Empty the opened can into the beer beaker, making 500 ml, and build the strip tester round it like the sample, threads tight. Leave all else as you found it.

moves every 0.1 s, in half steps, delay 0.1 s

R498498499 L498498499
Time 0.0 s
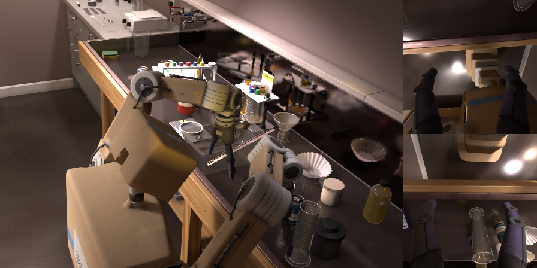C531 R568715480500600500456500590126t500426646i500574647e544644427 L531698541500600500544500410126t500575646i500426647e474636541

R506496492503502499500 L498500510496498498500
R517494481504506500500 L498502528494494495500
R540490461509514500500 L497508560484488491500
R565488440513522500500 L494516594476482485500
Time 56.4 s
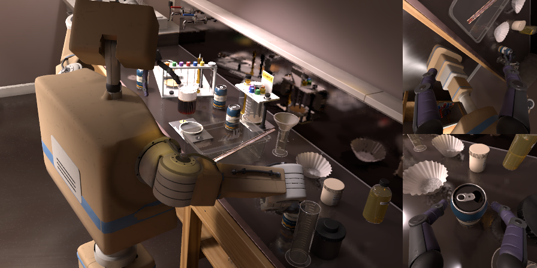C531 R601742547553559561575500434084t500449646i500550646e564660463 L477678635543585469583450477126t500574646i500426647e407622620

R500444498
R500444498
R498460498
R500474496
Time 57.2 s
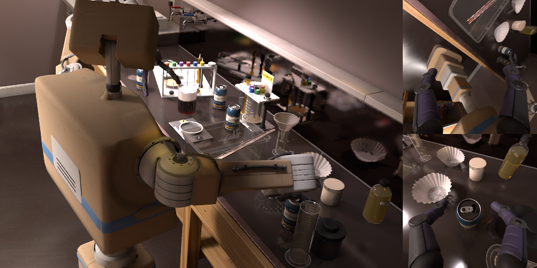C531 R601730547553559561575500434084t500449646i500550646e568649460 L477678635543585469583450477126t500574646i500426647e407622620

hold
hold
hold
hold
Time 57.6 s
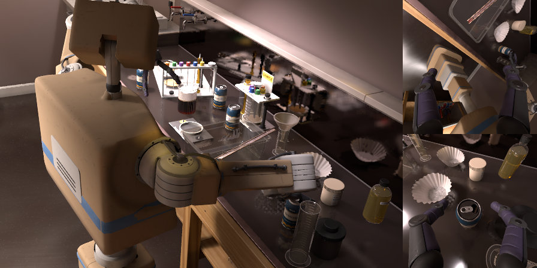C531 R601729547553559561575501434084t500449646i500550646e568649459 L477678635543585469583450477126t500574646i500426647e407622620

hold
hold
hold
hold
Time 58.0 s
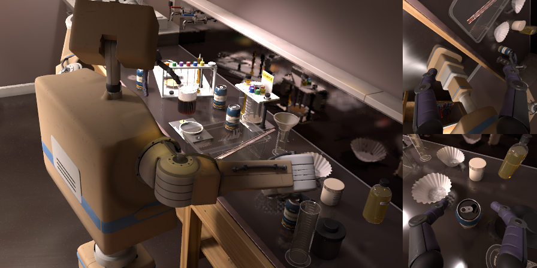C531 R601729547553559561575501434084t500449646i500550646e568649459 L477678635543585469583450477126t500574646i500426647e407622620

hold
hold
hold
hold
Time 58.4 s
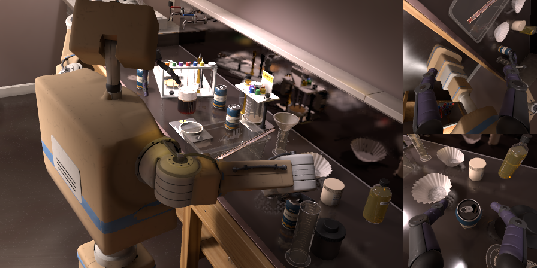C531 R601729547553559561575501434084t500449646i500550646e568649459 L477678635543585469583450477126t500574646i500426647e407622620

hold
hold
hold
hold
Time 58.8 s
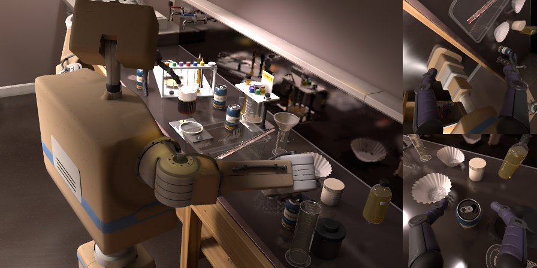C531 R601729547553559561575501434084t500449646i500550646e568649459 L477678635543585469583450477126t500574646i500426647e407622620

hold
hold
hold
hold
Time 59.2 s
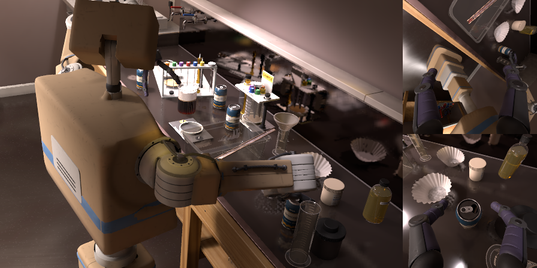C531 R601729547553559561575501434084t500449646i500550646e568649459 L477678635543585469583450477126t500574646i500426647e407622620

hold
hold
hold
hold
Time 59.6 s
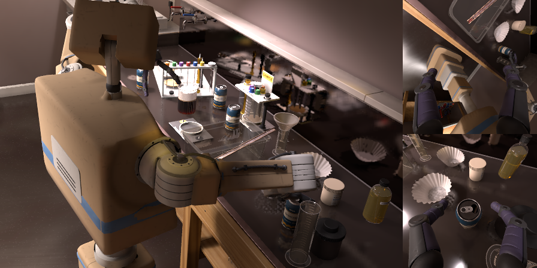C531 R601729547553559561575501434084t500449646i500550646e568649459 L477678635543585469583450477126t500574646i500426647e407622620

hold
hold
hold
hold
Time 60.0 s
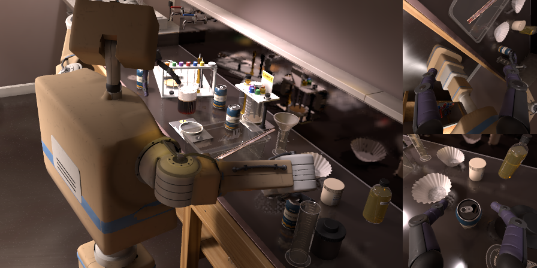C531 R601729547553559561575501434084t500449646i500550646e568649459 L477678635543585469583450477126t500574646i500426647e407622620

hold
hold
hold
hold
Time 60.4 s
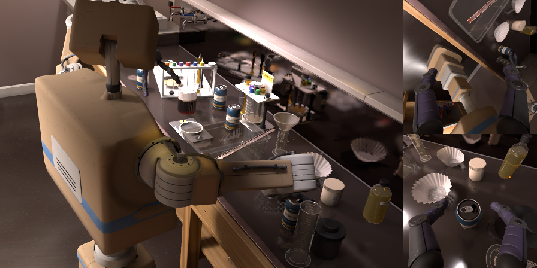C531 R601729547553559561575501434084t500449646i500550646e568649459 L477678635543585469583450477126t500574646i500426647e407622620

hold
hold
hold
hold
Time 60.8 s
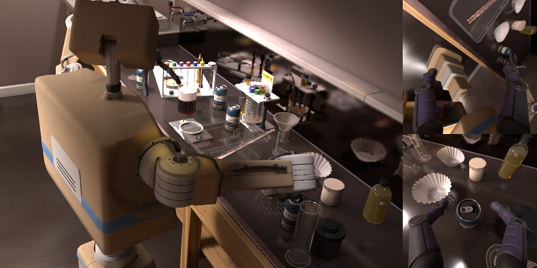C531 R601729547553559561575501434084t500449646i500550646e568649459 L477678635543585469583450477126t500574646i500426647e407622620

hold
hold
hold
hold
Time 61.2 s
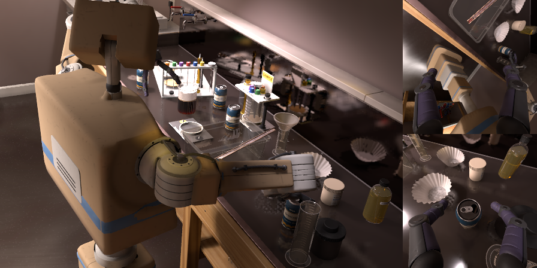C531 R601729547553559561575501434084t500449646i500550646e568649459 L477678635543585469583450477126t500574646i500426647e407622620

hold
hold
hold
hold
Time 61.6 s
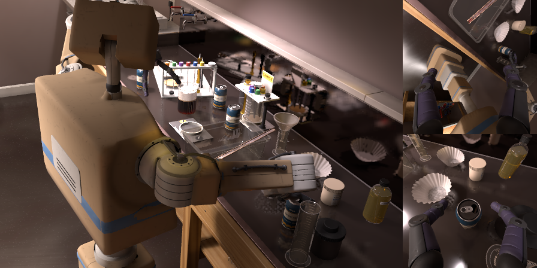C531 R601729547553559561575501434084t500449646i500550646e568649459 L477678635543585469583450477126t500574646i500426647e407622620

hold
hold
hold
hold
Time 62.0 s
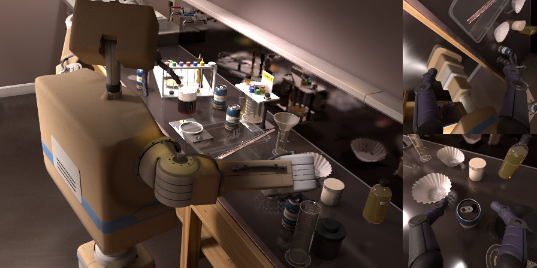C531 R601729547553559561575501434084t500449646i500550646e568649459 L477678635543585469583450477126t500574646i500426647e407622620

hold
hold
hold
hold
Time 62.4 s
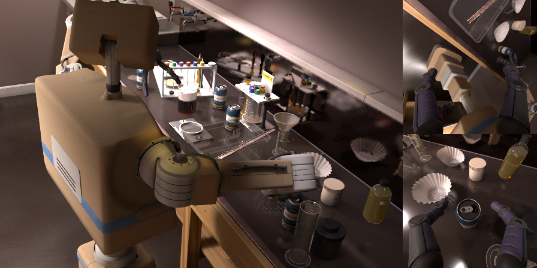C531 R601729547553559561575501434084t500449646i500550646e568649459 L477678635543585469583450477126t500574646i500426647e407622620

hold
hold
hold
hold
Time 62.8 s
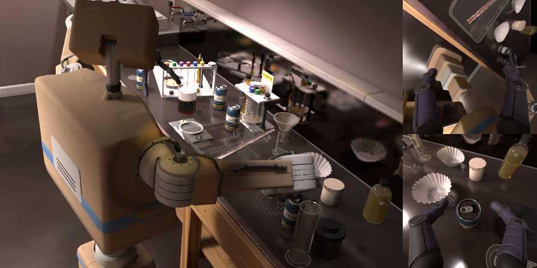C531 R601729547553559561575501434084t500449646i500550646e568649459 L477678635543585469583450477126t500574646i500426647e407622620

hold
hold
hold
hold
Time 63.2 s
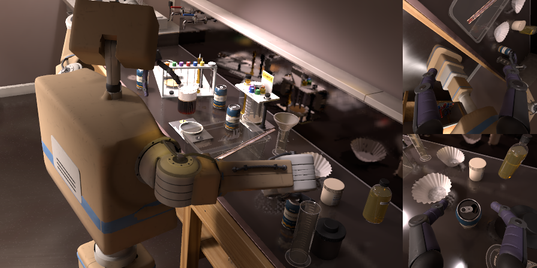C531 R601729547553559561575501434084t500449646i500550646e568649459 L477678635543585469583450477126t500574646i500426647e407622620

hold
hold
hold
hold
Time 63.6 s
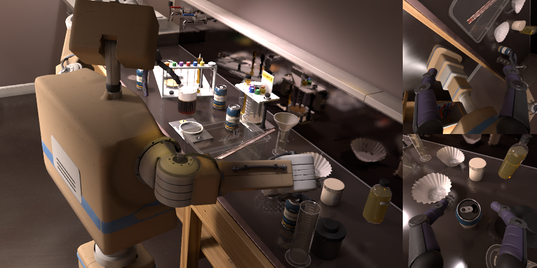C531 R601729547553559561575501434084t500449646i500550646e568649459 L477678635543585469583450477126t500574646i500426647e407622620

hold
hold
hold
hold
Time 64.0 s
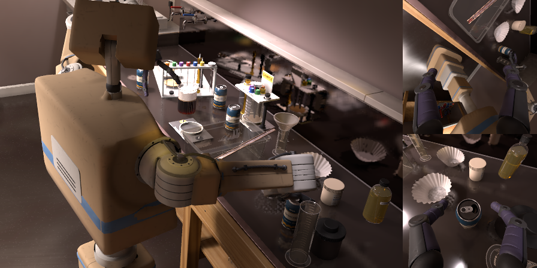C531 R601729547553559561575501434084t500449646i500550646e568649459 L477678635543585469583450477126t500574646i500426647e407622620

hold
hold
hold
hold
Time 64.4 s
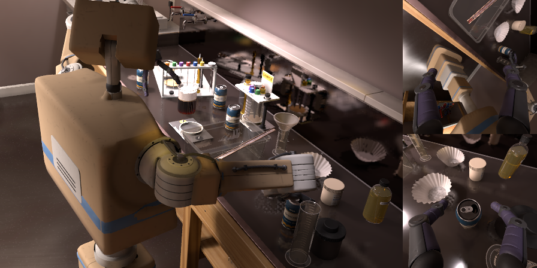C531 R601729547553559561575501434084t500449646i500550646e568649459 L477678635543585469583450477126t500574646i500426647e407622620

hold
hold
hold
hold
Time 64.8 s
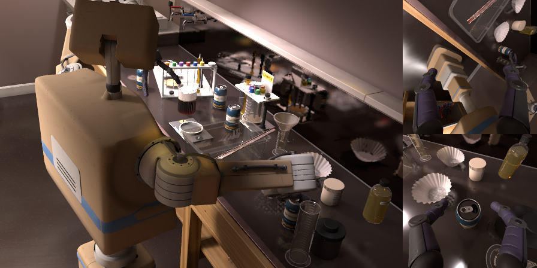C531 R601729547553559561575501434084t500449646i500550646e568649459 L477678635543585469583450477126t500574646i500426647e407622620

hold
hold
hold
hold
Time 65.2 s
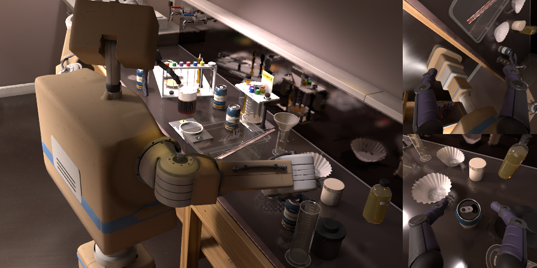C531 R601729547553559561575501434084t500449646i500550646e568649459 L477678635543585469583450477126t500574646i500426647e407622620

hold
hold
hold
hold
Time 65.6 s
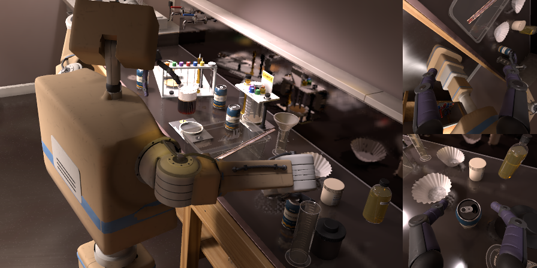C531 R601729547553559561575501434084t500449646i500550646e568649459 L477678635543585469583450477126t500574646i500426647e407622620

hold
hold
hold
hold
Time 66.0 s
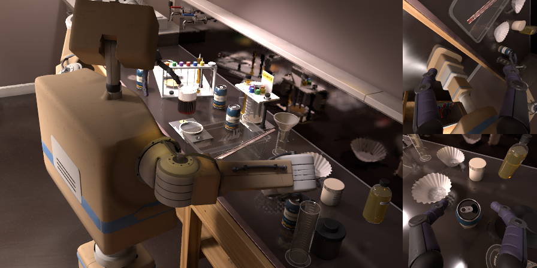C531 R601729547553559561575501434084t500449646i500550646e568649459 L477678635543585469583450477126t500574646i500426647e407622620

hold
hold
hold
hold
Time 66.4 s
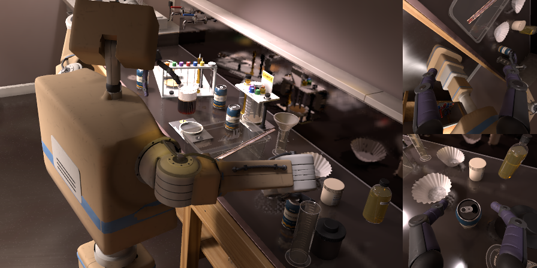C531 R601729547553559561575501434084t500449646i500550646e568649459 L477678635543585469583450477126t500574646i500426647e407622620

hold
hold
hold
hold
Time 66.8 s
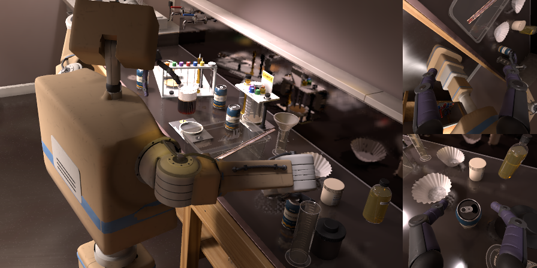C531 R601729547553559561575501434084t500449646i500550646e568649459 L477678635543585469583450477126t500574646i500426647e407622620

hold
hold
hold
hold
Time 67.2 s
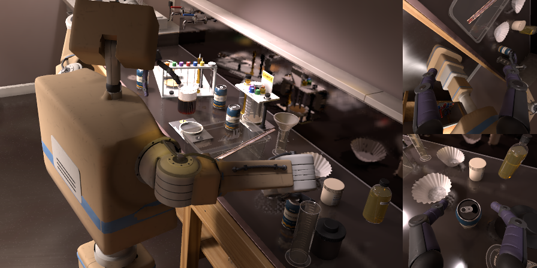C531 R601729547553559561575501434084t500449646i500550646e568649459 L477678635543585469583450477126t500574646i500426647e407622620

hold
hold
hold
hold
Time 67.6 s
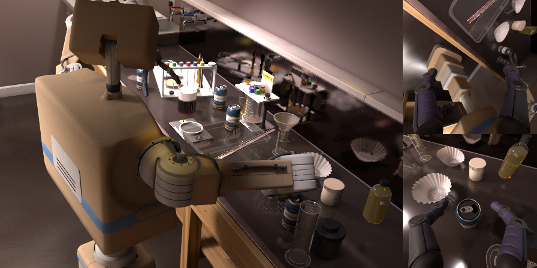C531 R601729547553559561575501434084t500449646i500550646e568649459 L477678635543585469583450477126t500574646i500426647e407622620

hold
hold
hold
hold
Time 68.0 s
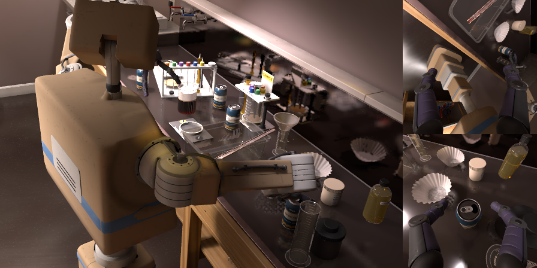C531 R601729547553559561575501434084t500449646i500550646e568649459 L477678635543585469583450477126t500574646i500426647e407622620

hold
hold
hold
hold
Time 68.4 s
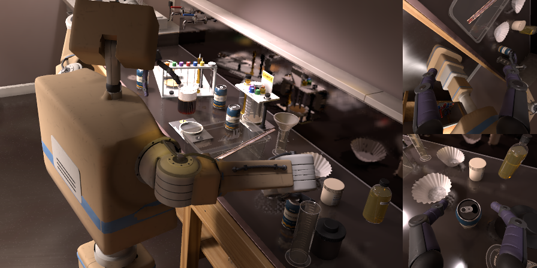C531 R601729547553559561575501434084t500449646i500550646e568649459 L477678635543585469583450477126t500574646i500426647e407622620

hold
hold
hold
hold
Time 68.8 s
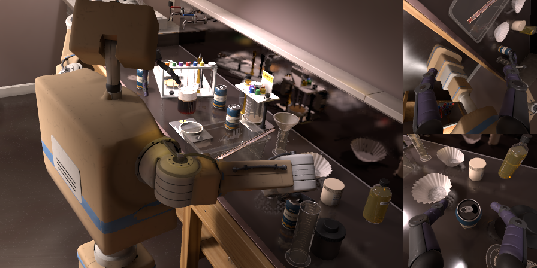C531 R601729547553559561575501434084t500449646i500550646e568649459 L477678635543585469583450477126t500574646i500426647e407622620

hold
hold
hold
hold
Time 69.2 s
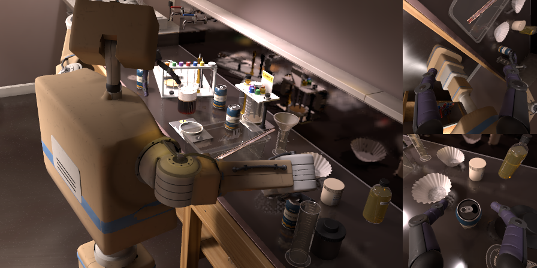C531 R601729547553559561575501434084t500449646i500550646e568649459 L477678635543585469583450477126t500574646i500426647e407622620

hold
hold
hold
hold
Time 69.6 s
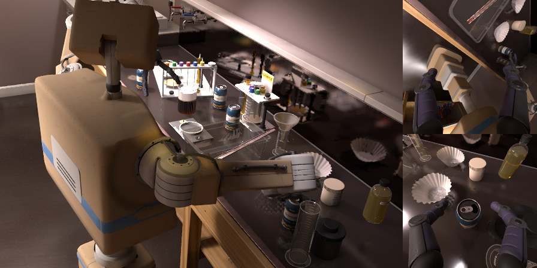C531 R601729547553559561575501434084t500449646i500550646e568649459 L477678635543585469583450477126t500574646i500426647e407622620

hold
hold
hold
hold
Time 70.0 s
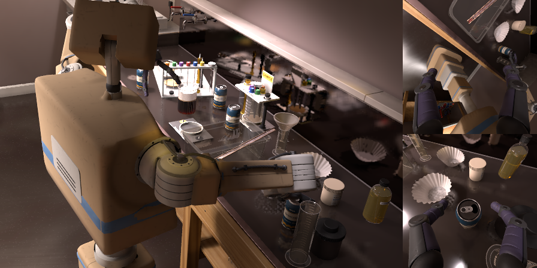C531 R601729547553559561575501434084t500449646i500550646e568649459 L477678635543585469583450477126t500574646i500426647e407622620

hold
hold
hold
hold
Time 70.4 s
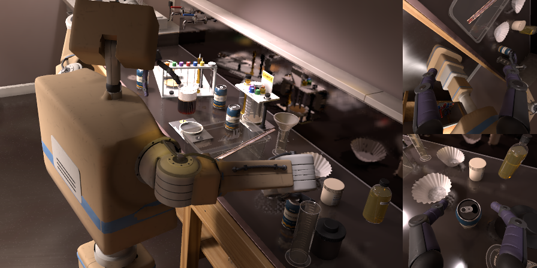C531 R601729547553559561575501434084t500449646i500550646e568649459 L477678635543585469583450477126t500574646i500426647e407622620

hold
hold
R498480496 L499502506503498494500t500495500i500506500
R498456496 L498508518507496487500i500510500
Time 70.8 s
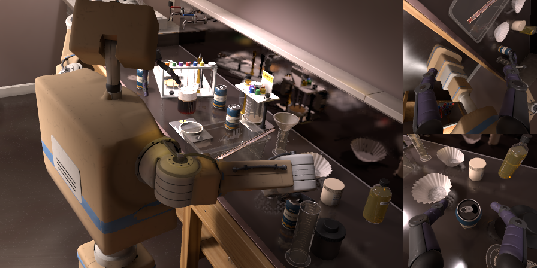C531 R601728547553559561575501434084t500449646i500550646e568649459 L477679635544584470583449477126t500573646i500427647e406623620

R500420498 L493518541512494479500t500495500i500506500
R502392496498500500500 L489530563518490472500t500496500i500503499
R512380479496502500500e503416470 L478538578524486474500i500502499
R524382456494502500500e502414458 L471542585529484482500t500497500
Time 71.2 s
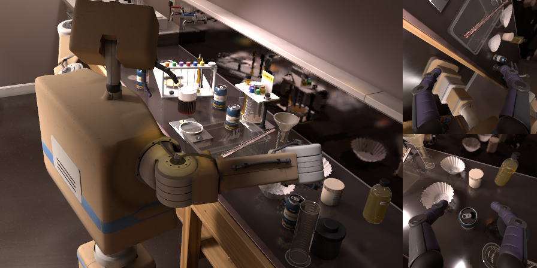C531 R601711546553559561575500434084t500449646i500550646e569640456 L476684646558579480575439475116t500568646i500435647e399628619

R540404426490504503500 L468542575527486492500t500499501i500503501
R552428401488508505500 L469542563526488500500t500492501i500514502
R553438387489510507500 L476534544520490504500t500499500i500499500
R543444384489510507500 L484520523512494503500t500500499i500497499
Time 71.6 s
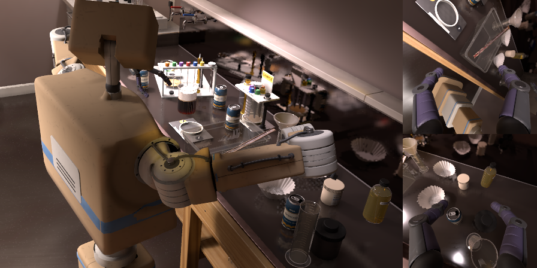C531 R610693530554564555573497431084t500449646i500550646e570624442 L470693662562578500575440471104t500562647i500442648e392635618

R530446379489510509500 L491510509506496501500
R518448376489510513500
R505450371493510515500 L500496498
R493456370496512518500
